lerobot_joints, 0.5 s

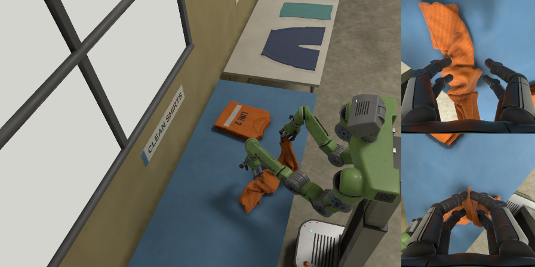R joints 29 -40 71 100 136 146 -100, 409 -311 1042, 37 7 -92, -87 -32 -37, 0, tips 19 -6 147, 18 9 148, -18 8 148, -18 -7 147. L joints -30 23 52 28 133 130 -61, 551 -73 978, 0 1 -100, 72 -70 -1, 61, tips 18 38 147, 18 -39 146, -18 -38 146, -18 38 147. Torso joints 773. Base. Camera 280 1030 2710, 30 -58 -76, -94 -31 -13
{"right_j1.pos": 29.1, "right_j2.pos": -39.7, "right_j3.pos": 70.7, "right_j4.pos": 99.5, "right_j5.pos": 136.1, "right_j6.pos": 146.4, "right_j7.pos": -99.8, "right_grip.pos": 0, "right_thumb_x.pos": 19.3, "right_thumb_y.pos": -6.5, "right_thumb_z.pos": 147.3, "right_index_x.pos": 18.4, "right_index_y.pos": 9.2, "right_index_z.pos": 147.7, "right_middle_x.pos": -18.4, "right_middle_y.pos": 7.7, "right_middle_z.pos": 147.7, "right_ring_x.pos": -18.4, "right_ring_y.pos": -7.3, "right_ring_z.pos": 147.5, "left_j1.pos": -30.1, "left_j2.pos": 22.8, "left_j3.pos": 52.4, "left_j4.pos": 28.0, "left_j5.pos": 132.6, "left_j6.pos": 130.0, "left_j7.pos": -61.1, "left_grip.pos": 48, "left_thumb_x.pos": 18.4, "left_thumb_y.pos": 38.5, "left_thumb_z.pos": 146.6, "left_index_x.pos": 18.4, "left_index_y.pos": -38.5, "left_index_z.pos": 146.2, "left_middle_x.pos": -18.4, "left_middle_y.pos": -38.4, "left_middle_z.pos": 146.3, "left_ring_x.pos": -18.4, "left_ring_y.pos": 38.4, "left_ring_z.pos": 146.5, "t1.pos": 773.3, "forward.pos": 0.0, "left.pos": 0.0, "turn_left.pos": 0.0}

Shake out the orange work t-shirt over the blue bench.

{"right_j1.pos": 29.1, "right_j2.pos": -39.7, "right_j3.pos": 70.8, "right_j4.pos": 99.4, "right_j5.pos": 136.0, "right_j6.pos": 146.5, "right_j7.pos": -99.8, "right_grip.pos": 0, "right_thumb_x.pos": 18.3, "right_thumb_y.pos": 29.2, "right_thumb_z.pos": 121.4, "right_index_x.pos": 18.4, "right_index_y.pos": -39.9, "right_index_z.pos": 107.7, "right_middle_x.pos": -18.4, "right_middle_y.pos": -40.1, "right_middle_z.pos": 107.0, "right_ring_x.pos": -18.4, "right_ring_y.pos": 40.1, "right_ring_z.pos": 107.0, "left_j1.pos": -35.8, "left_j2.pos": 35.1, "left_j3.pos": 35.8, "left_j4.pos": 24.6, "left_j5.pos": 140.3, "left_j6.pos": 117.2, "left_j7.pos": -60.6, "left_grip.pos": 48, "left_thumb_x.pos": 18.4, "left_thumb_y.pos": 38.6, "left_thumb_z.pos": 146.0, "left_index_x.pos": 18.4, "left_index_y.pos": -38.2, "left_index_z.pos": 146.2, "left_middle_x.pos": -18.4, "left_middle_y.pos": -38.8, "left_middle_z.pos": 146.3, "left_ring_x.pos": -18.4, "left_ring_y.pos": 38.0, "left_ring_z.pos": 146.5, "t1.pos": 773.3, "forward.pos": -0.1, "left.pos": 0.0, "turn_left.pos": 0.0}
